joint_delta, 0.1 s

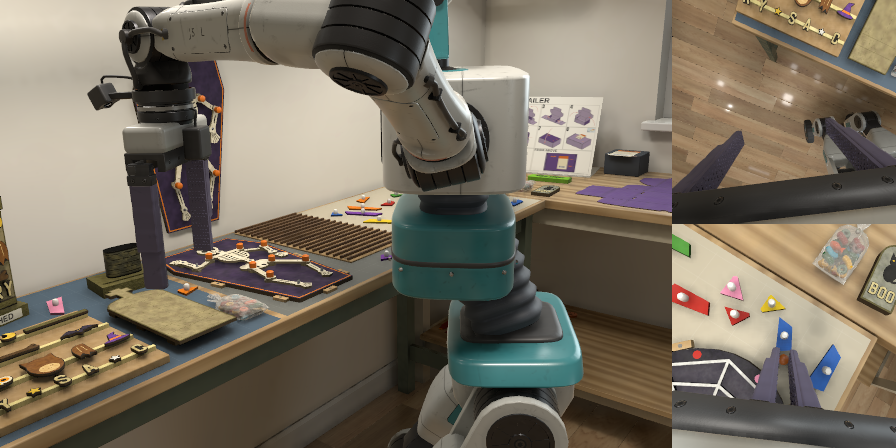R joints 92 115 -120 33 109 -55 14, -69 -909 17, -4 -34 -94, -99 12 0, 14. L joints -13 117 27 114 119 -90 34, 360 362 237, 0 0 -100, 0 -100 0, 128. Torso joints 324. Base. Camera 31 1057 478, 19 -95 -27, -98 -18 -4

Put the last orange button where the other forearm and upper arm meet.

R433515568535494484518486 L500500500500500500500500 B500500500
